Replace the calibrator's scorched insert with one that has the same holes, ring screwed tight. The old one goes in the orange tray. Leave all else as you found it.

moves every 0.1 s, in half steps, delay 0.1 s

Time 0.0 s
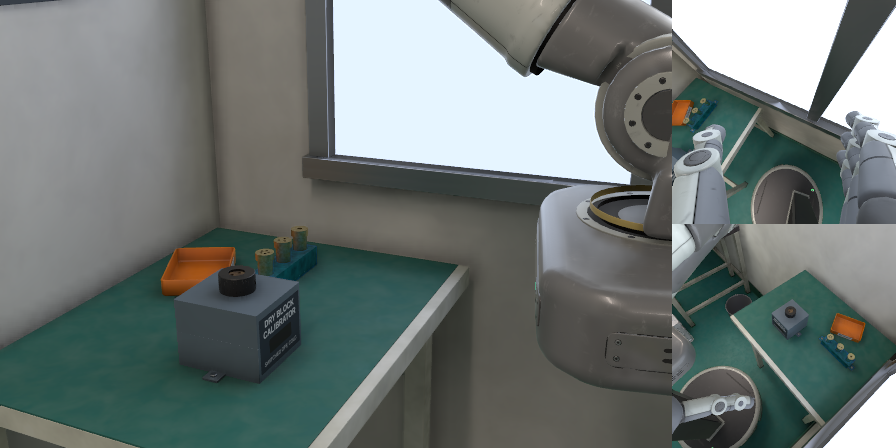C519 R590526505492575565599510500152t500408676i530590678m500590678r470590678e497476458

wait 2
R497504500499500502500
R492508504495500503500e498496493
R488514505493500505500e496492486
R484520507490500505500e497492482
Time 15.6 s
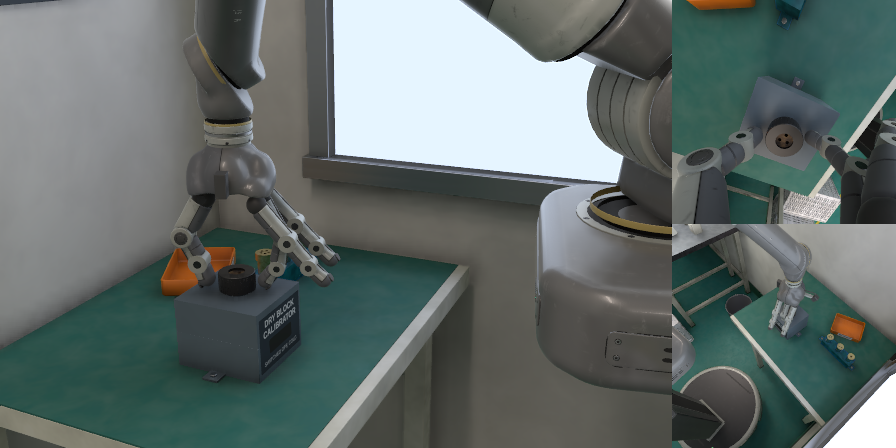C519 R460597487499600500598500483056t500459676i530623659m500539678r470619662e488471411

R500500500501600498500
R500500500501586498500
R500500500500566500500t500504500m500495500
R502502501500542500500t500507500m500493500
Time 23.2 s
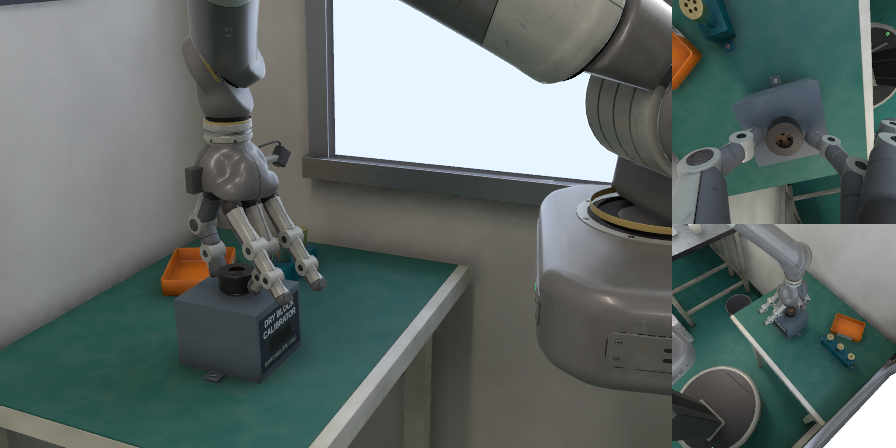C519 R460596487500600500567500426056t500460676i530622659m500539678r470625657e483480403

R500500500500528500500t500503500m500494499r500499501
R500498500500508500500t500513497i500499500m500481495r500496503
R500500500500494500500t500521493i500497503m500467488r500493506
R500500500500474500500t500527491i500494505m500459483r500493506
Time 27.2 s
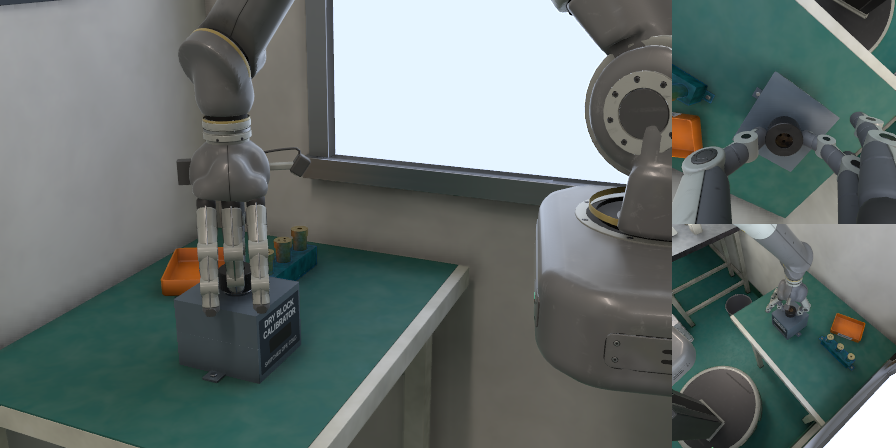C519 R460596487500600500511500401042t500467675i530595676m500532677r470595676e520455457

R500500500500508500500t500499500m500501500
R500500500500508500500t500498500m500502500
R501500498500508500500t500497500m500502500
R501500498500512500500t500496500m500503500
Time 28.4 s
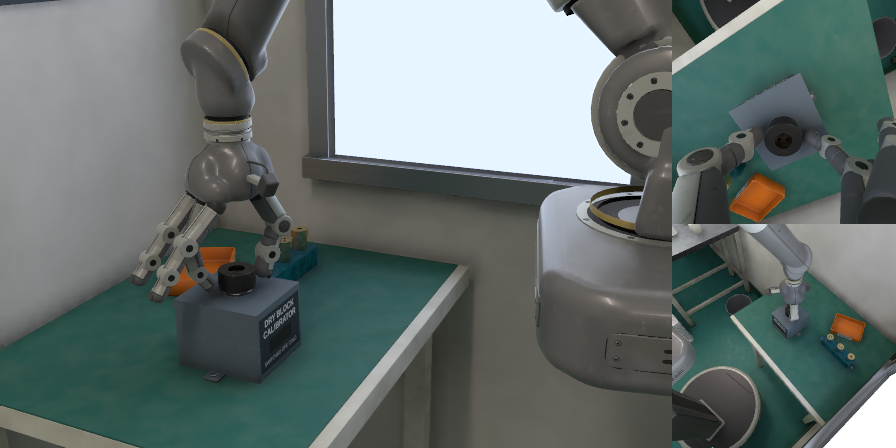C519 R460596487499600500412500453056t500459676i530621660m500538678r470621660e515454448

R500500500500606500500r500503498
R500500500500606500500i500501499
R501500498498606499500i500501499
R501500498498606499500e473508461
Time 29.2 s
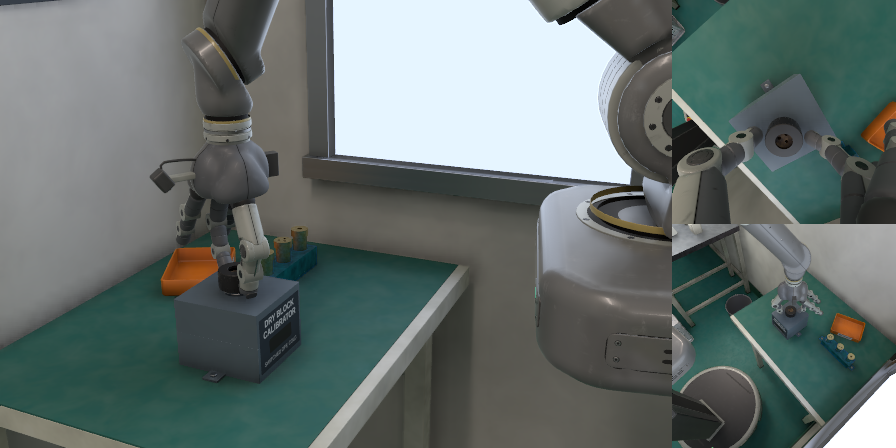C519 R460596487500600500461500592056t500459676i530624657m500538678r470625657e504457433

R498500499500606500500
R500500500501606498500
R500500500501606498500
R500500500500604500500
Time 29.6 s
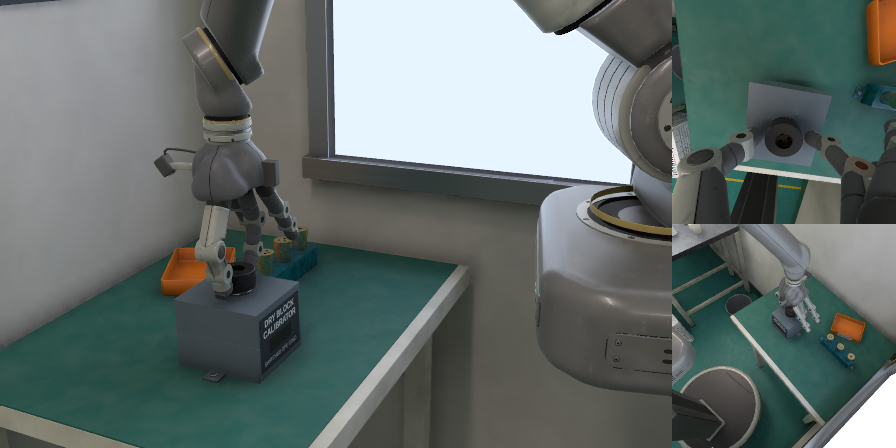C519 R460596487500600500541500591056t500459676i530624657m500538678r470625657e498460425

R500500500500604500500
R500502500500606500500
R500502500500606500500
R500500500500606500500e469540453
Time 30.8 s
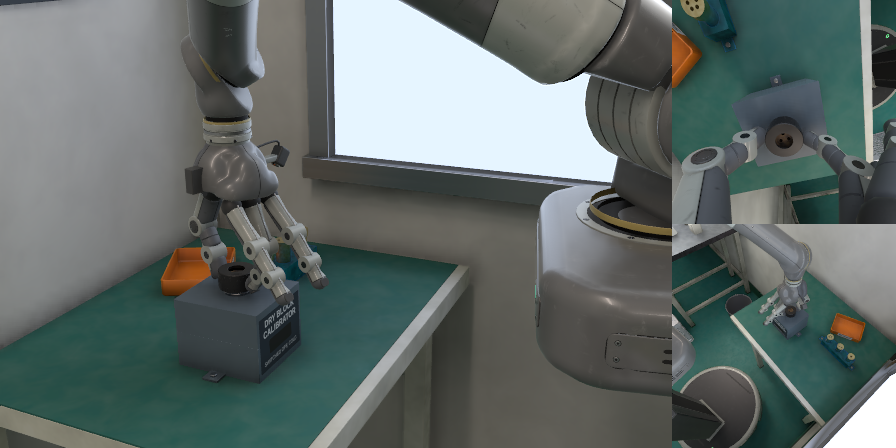C519 R460596487500600500573500432045t500465676i530624657m500533678r470624657e483480403

R500498500500464500500t500513497i500496503m500481495r500498502
R500500500500442500500t500524492i500493506m500465487r500497503
R500500500500420500500t500529489i500493506m500458481r500494505
R500498500500404500500t500527490i500492506m500460483r500492506
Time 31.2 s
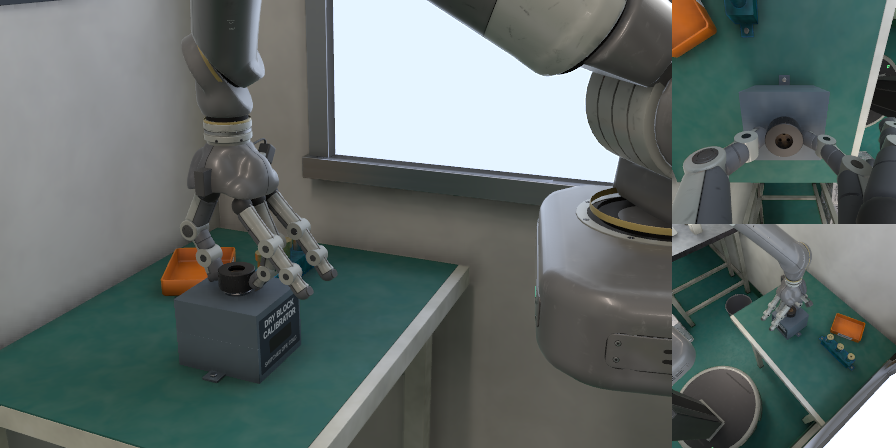C519 R460596487500600500592500460042t500466675i530620661m500532677r470619662e485477406

R500498500500396500500t500528490i500492506m500459483r500492506
R500498500500394500500t500527491i500492506r500494504
R500498500500396500500i500492505m500460483r500494504
R500498500500396500500i500492505r500494504
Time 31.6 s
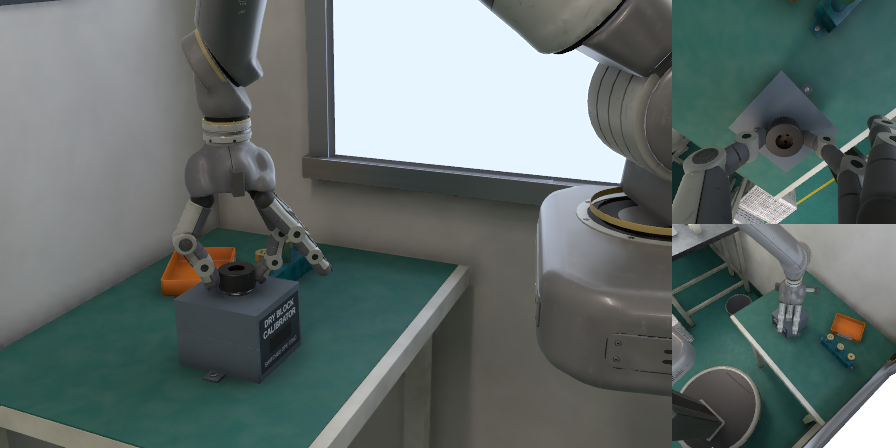C519 R460596487500600500592500538041t500467675i530611668m500532677r470610669e491468414

R500498500500396500500t500526491i500492505r500494503
R499498502499396502500i500492505m500460484
R499498502499394502500i500494503r500497502
R499498502500394500500i500497501r500495503
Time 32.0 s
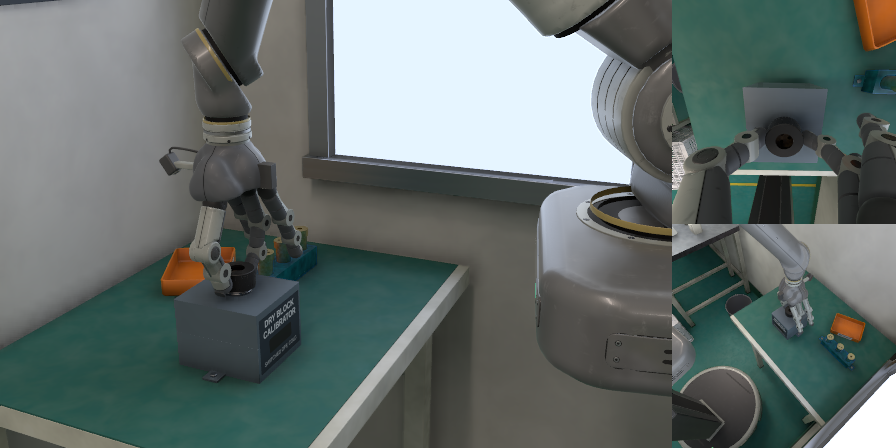C519 R460596487500600500536500593041t500467675i530601674m500532677r470603672e497461423

R499498502500396500500
R499498502499396502500i500497501m500461484r500499500
R499498502499396502500i500496502r500499500
R497498500500396500500
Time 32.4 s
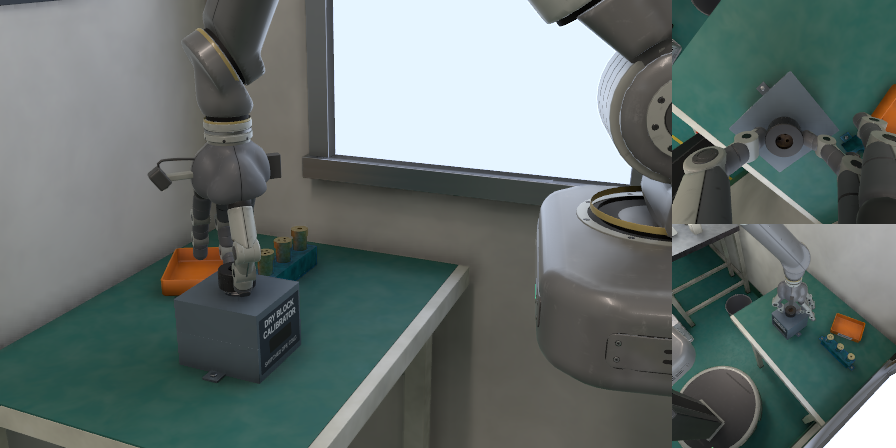C519 R460596487500600500456500590041t500467675i530597675m500532677r470600675e503457432

R498498499500394500500r500497501
R498498499500394500500
R498498499500396500500r500497501e518494528
R498498499500396500500
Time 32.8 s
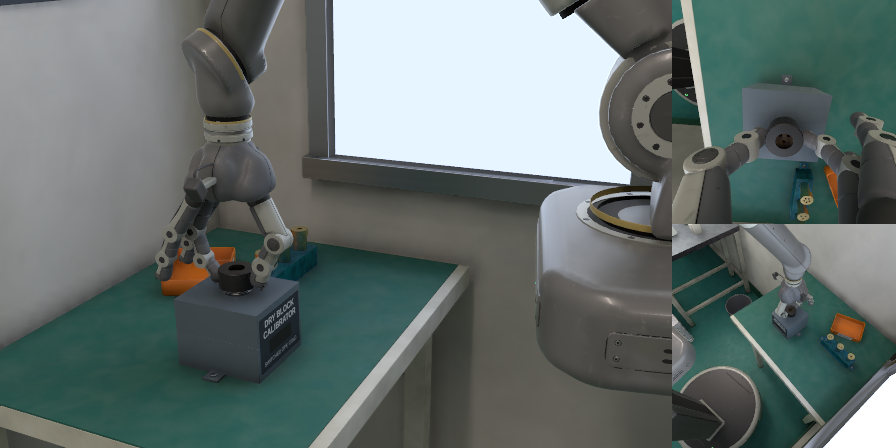C519 R460596487500600501405500530041t500467675i530595676m500532677r470597675e509455440

R498498499498396499500
R498498499498396499500
R498498499500396500500
R498496499500398500500
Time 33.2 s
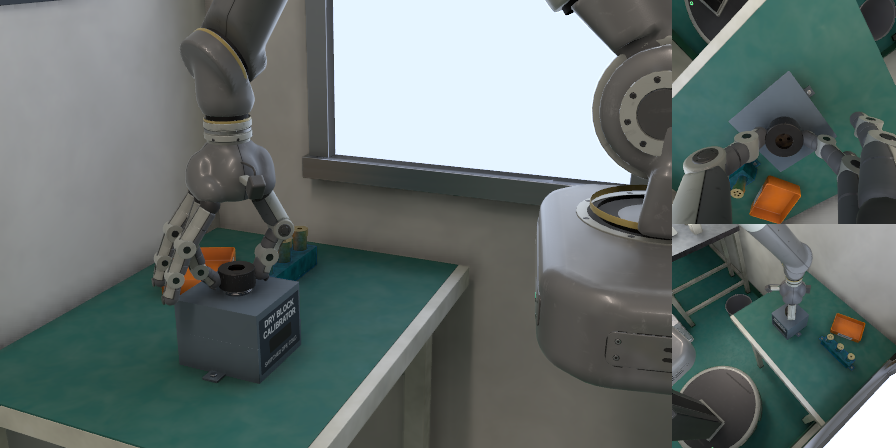C519 R460596487500600500413500451041t500467675i530595677m500531677r470595676e513454447

R501496498500414500500
R501498498500432500500
R501498498498456499500
R500494500498476499500
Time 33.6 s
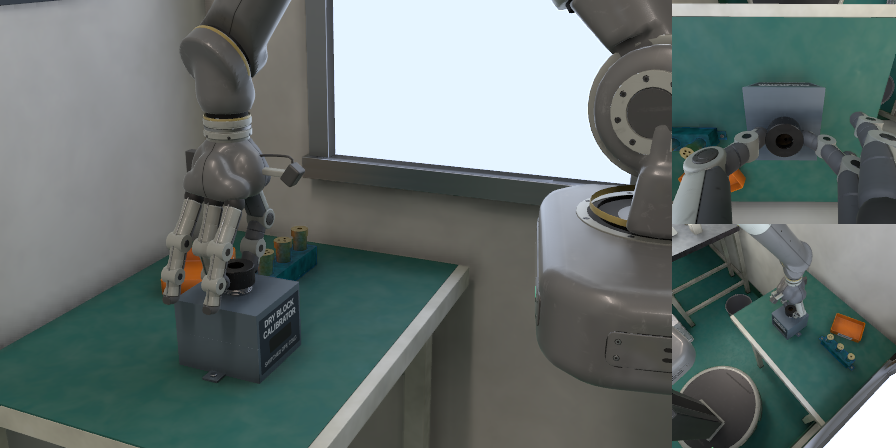C519 R460595487500600500457500410041t500467675i530595677m500532677r470595676e518453452

R500496500500490500500
hold
hold
hold
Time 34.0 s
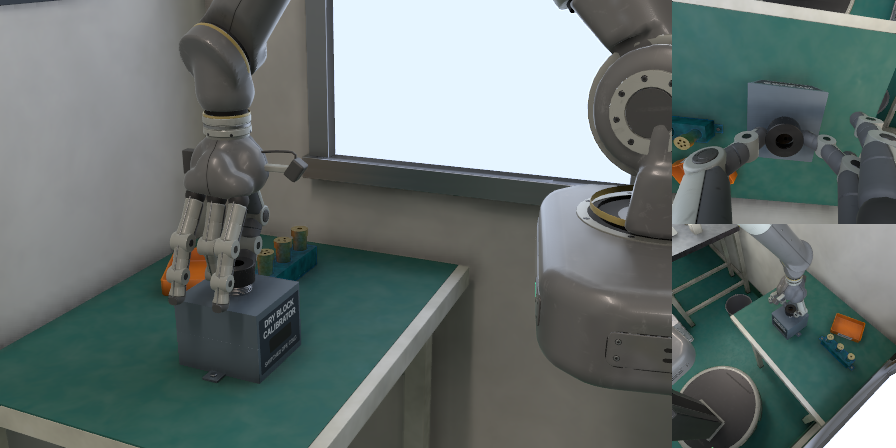C519 R460595487500600500463500407041t500467675i530595677m500532677r470595676e519453453

R500488500
R500474500
R494462498
R487460494
R462472486
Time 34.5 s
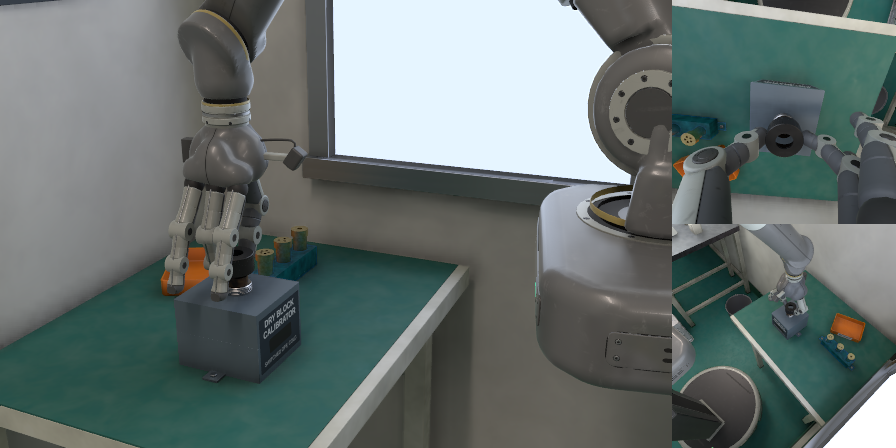C519 R459590487500600500463500407041t500467675i530595677m500532677r470595676e521451451

R439488477
R420496471
R409500468
R405504467
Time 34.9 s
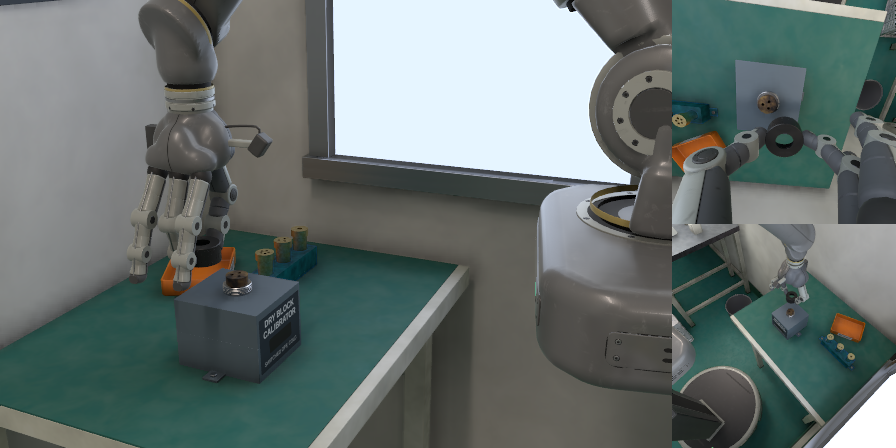C519 R447586482500600500463500407041t500467675i530595677m500532677r470595676e516453449

R408512466
R423534474e442548490
R443558481
R469582490
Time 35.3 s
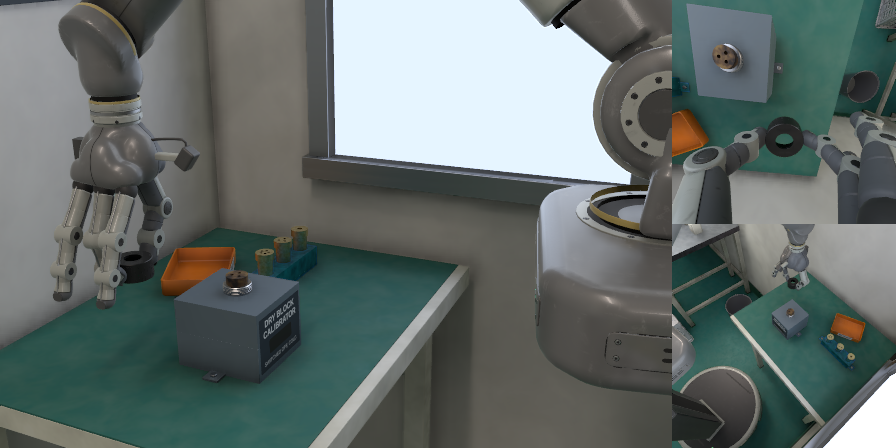C519 R427589475500600500463500407041t500467675i530595677m500532677r470595676e503463447

R490594497
R500594500
R502584501
R502566501
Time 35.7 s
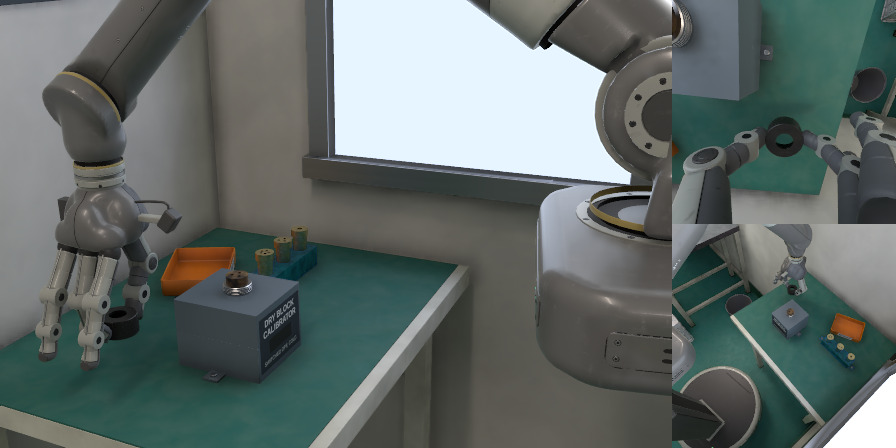C519 R423609474501600500463500407041t500467675i530595677m500532677r470595676e494475450

R502548501
R503530500
R503518500t500519494m500470489r500499500
R503512500t500507499m500489498r500499500
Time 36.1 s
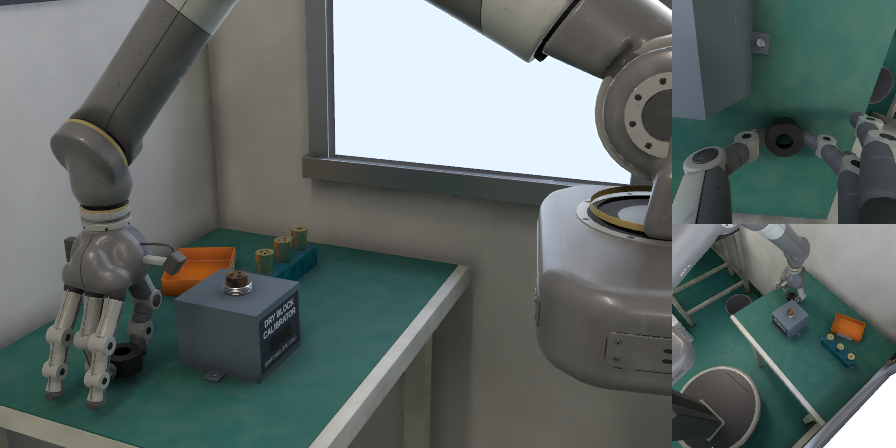C519 R423620474500600500463500407041t500467675i530595677m500532677r470595676e490482451

R500510500t500499500m500501500r500501500
R500506500t500498500m500502500r500501500
R500502500t500497500m500502500
Rt500496500m500503500
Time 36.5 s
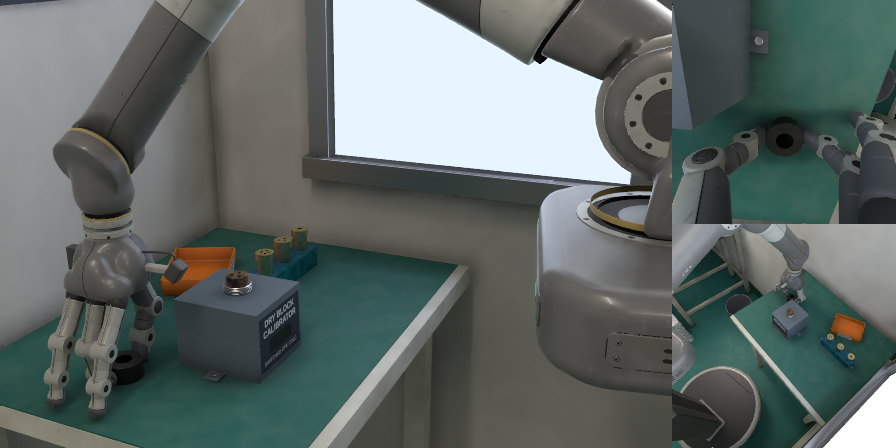C519 R423622474500600500463500407046t500465676i530595677m500534678r470596676e490483452

Rt500494500i500515492m500505500r500514492
Rt500494500i500522487m500505500r500517491
Rt500495500i500522486m500505500r500516490
R500494500t500496500i500514490r500515489
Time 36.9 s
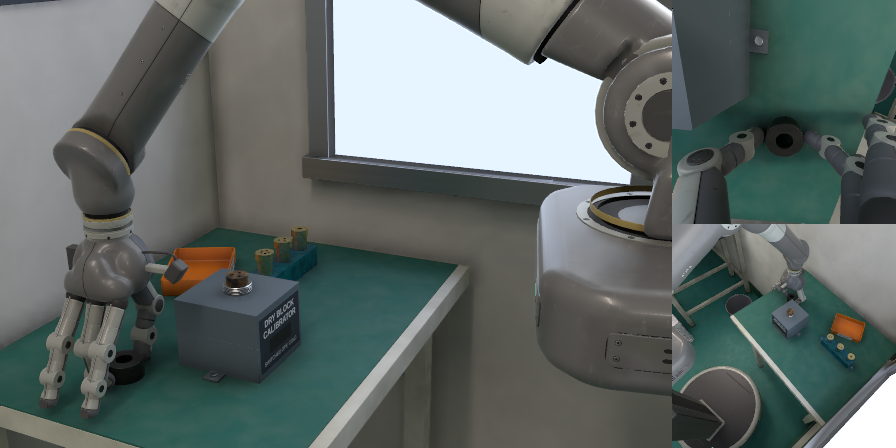C519 R423622474500600500463500407055t500460676i530612667m500538678r470609669e490483452

R500482500i500509493m500503501r500512490
R500460500t500500501m500500501r500509493
R500436500t500501500i500503497m500498500r500505496
R500416500t500502500i500503497
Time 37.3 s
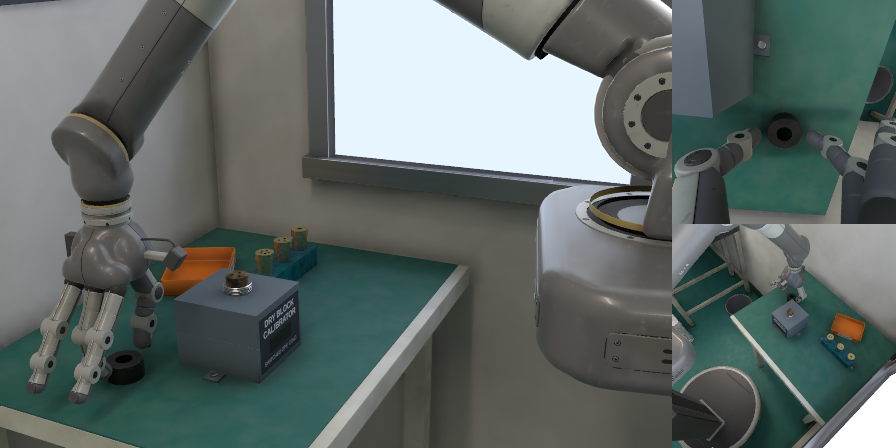C519 R423616474500600500463500407060t500457676i530622660m500541678r470623658e491480451

R500404500i500504497
R506406502
R518412507i500502498
R532430512503504503500t500505500i500501499m500495500
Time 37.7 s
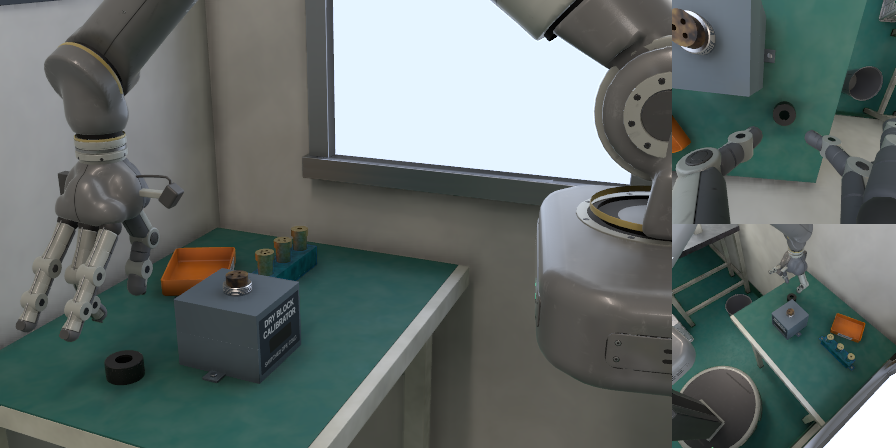C519 R424596474499600500463500407057t500459676i530624657m500539678r470624657e498468448

R545452515507510511500
R565476519509514518500t500505500m500495500
R583492526510516522500t500505500m500496500
R593500529512516523500t500507499i500498502m500490498r500498502
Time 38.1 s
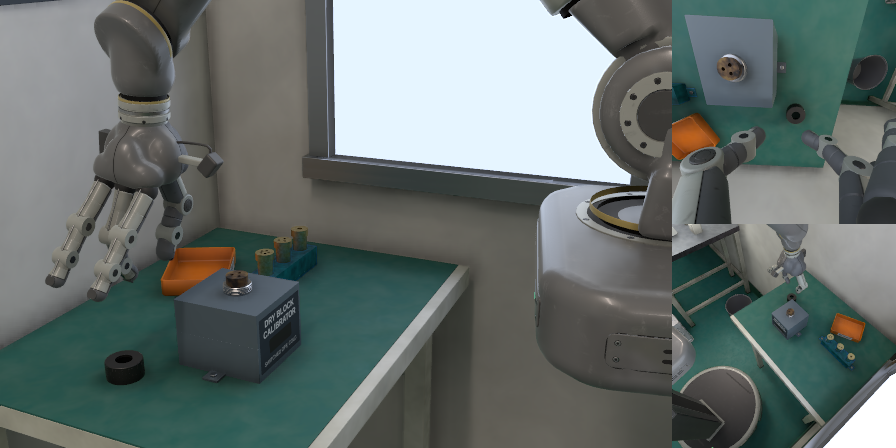C519 R436587478489599506456501410047t500463676i530625657m500534678r470624657e511455445

R593506529513514522500t500502500i500501500m500498500r500501500
R581508525512512520500t500507499i500497502m500491498r500498502
R567506520510510516500t500499500i500500499m500503501r500501499
R548504515507508511500i500502498
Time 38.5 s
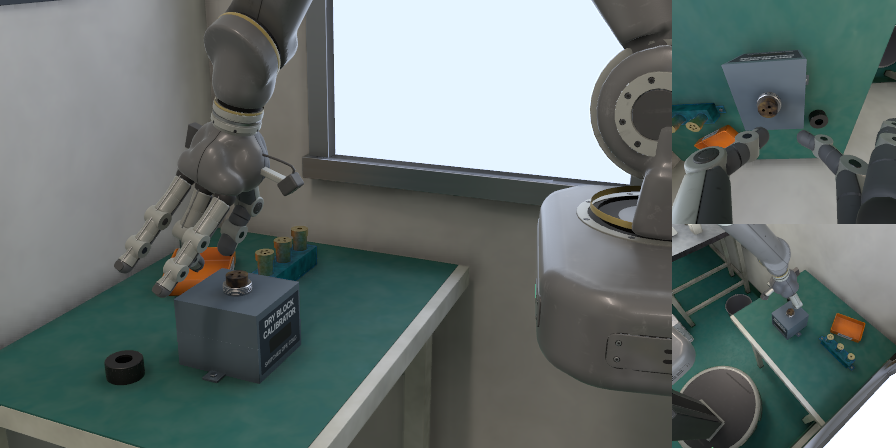C519 R455588484474595517446500416034t500469675i530621660m500526677r470622659e525445442

R529502509505506507500i500505496r500504496
R516502506
hold
R500500500500500500500r500504496
